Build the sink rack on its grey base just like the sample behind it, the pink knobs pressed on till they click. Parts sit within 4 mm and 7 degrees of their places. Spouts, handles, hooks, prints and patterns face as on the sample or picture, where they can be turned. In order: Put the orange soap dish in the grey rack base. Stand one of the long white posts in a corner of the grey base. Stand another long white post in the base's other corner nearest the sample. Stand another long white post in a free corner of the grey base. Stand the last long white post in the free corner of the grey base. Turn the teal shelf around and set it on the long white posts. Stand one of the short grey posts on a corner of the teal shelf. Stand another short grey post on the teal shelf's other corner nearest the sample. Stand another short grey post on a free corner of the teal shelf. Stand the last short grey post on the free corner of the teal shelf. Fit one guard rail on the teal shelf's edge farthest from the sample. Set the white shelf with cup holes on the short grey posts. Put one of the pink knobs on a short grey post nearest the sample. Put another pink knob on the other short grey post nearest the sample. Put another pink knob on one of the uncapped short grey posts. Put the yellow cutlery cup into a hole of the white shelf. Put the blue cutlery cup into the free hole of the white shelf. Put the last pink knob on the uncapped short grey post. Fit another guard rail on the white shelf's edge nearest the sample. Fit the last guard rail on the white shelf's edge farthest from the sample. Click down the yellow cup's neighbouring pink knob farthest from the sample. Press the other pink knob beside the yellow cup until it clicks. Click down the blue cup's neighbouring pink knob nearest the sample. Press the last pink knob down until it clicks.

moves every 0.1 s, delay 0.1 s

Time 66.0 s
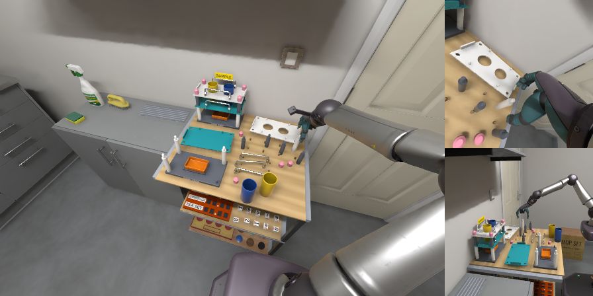C548 R588635395501600503529497596073t515503625i524591626m506590625r490540566l479539560e596555283

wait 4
R499500499
hold
hold
hold
R499507499t500505500i500495500m501494500
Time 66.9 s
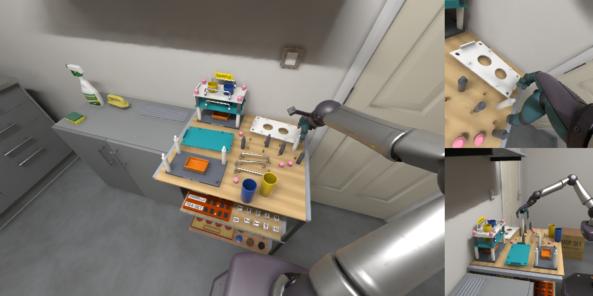C548 R588635395501600503529497596073t515503625i524591626m506590625r490540566l479539560e596555283

R499515499t500511500i500489500m501488500
R499523499t500511500i500489500m500488500
R500525499t500510500i500489500m500488500
R499522499t500510500i500488500m500488500
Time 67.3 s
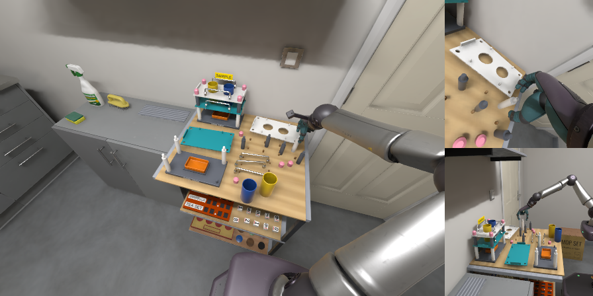C548 R588640395501600503529497596051t515514625i524580626m506578625r490540566l479539560e596556284

R500517498t500509500i500487500m500488500
R500511499t500510500i500487500m500488500
Rt500511500i500487500m500489500
R500502499t500511500i500493500m500495500
